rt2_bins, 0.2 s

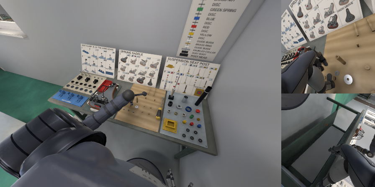R 229 -164 702, 95 -2 -30, -5 98 -22, 96, tips 15 -12 123, 21 106 124, 4 106 125, -13 107 122, -28 104 102. L 466 343 837, 0 0 -100, -74 -67 0, 14, tips 18 -27 106, 18 -67 108, 7 -44 74, -10 -40 66, -22 -39 59. Head 32 49. Camera 117 41 1448, 56 35 -75, 52 -85 0

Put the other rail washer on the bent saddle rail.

0 128 128 128 128 128 128 0 128 128 128 128 128 128 128 128 128 128 128 128 128 128 128 130 125 115 128 129 131 218 128 128 128 128 128 128 128 128 128 128 128 128 128 128 128 128 128
